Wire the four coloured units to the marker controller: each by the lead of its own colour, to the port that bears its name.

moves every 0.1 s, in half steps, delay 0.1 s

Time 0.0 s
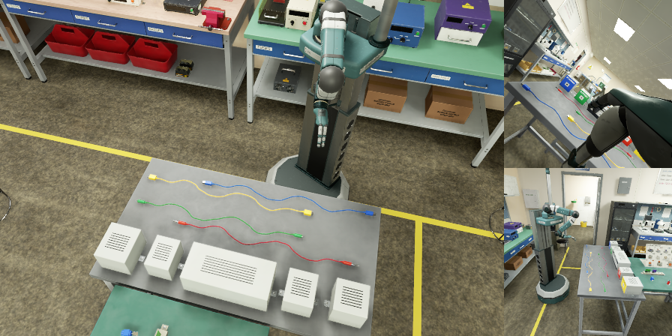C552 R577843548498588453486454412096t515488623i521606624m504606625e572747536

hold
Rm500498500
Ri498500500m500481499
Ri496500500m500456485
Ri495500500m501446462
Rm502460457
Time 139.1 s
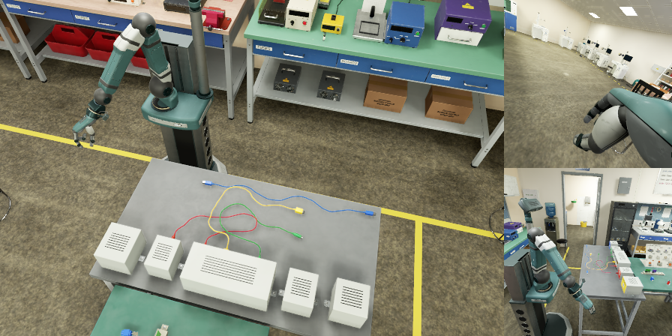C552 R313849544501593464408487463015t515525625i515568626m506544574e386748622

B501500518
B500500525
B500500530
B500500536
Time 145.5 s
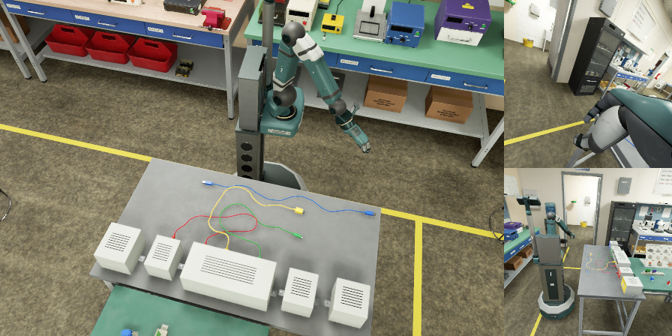C552 R627850541535593504545487411015t515525625i515568626m506544574e543748608

B521500500
B513500500
B506500500
B501500496
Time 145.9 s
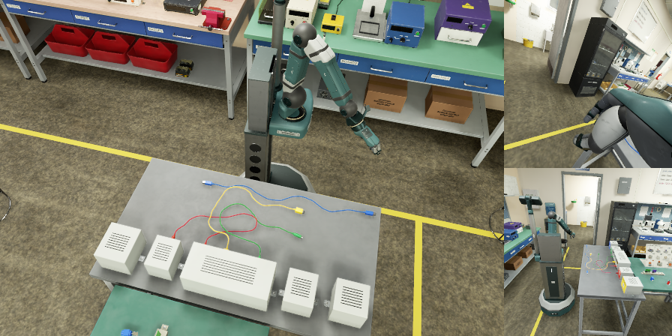C552 R637850540535593504545487411015t515525625i515568626m506544574e553748606

B500500487
B500500475
R501500498 B500500464
R499500497500500500500 B500500455
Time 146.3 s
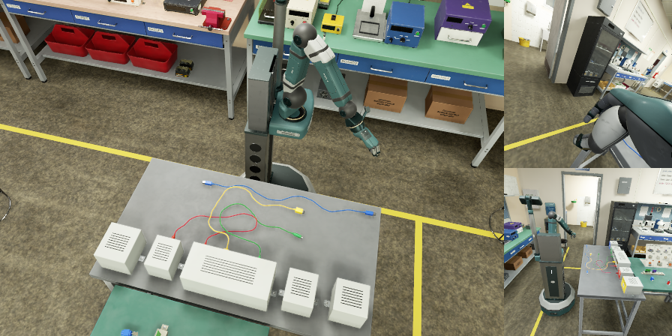C552 R634850536536593503541487410015t515525625i515568626m506544574e553748605

B500500446
B500500438
B500500432
B500500428
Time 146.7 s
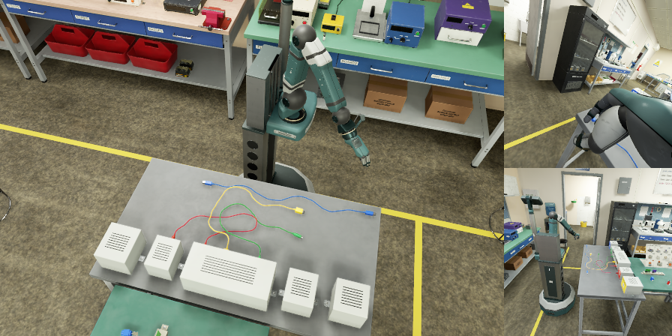C552 R621850521536593497526487404015t515525625i515568626m506544574e552748602

B500500424
R498500499 B500500421
B500500421
B500500422
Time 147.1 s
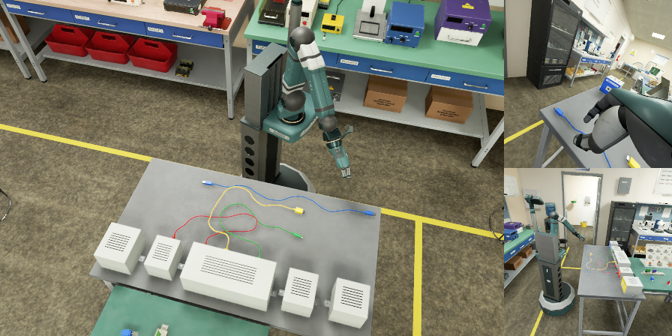C552 R598850504534593489504487401015t515525625i515568626m506544574e550748599

B500500425
B500500429
B500500435
B500500442
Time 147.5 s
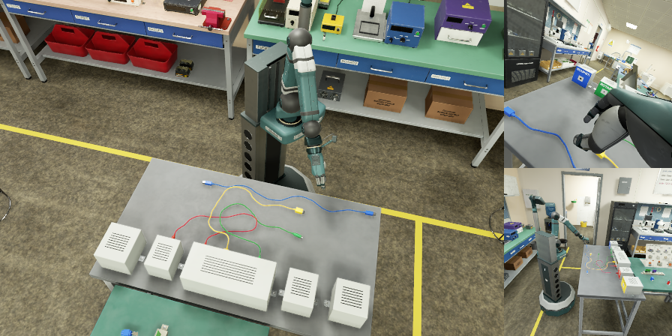C552 R572850493531593482481487403015t515525625i515568626m506544574e546748596

R500500500 B500500451
B500500460
B500500470
R500500500 B500500481
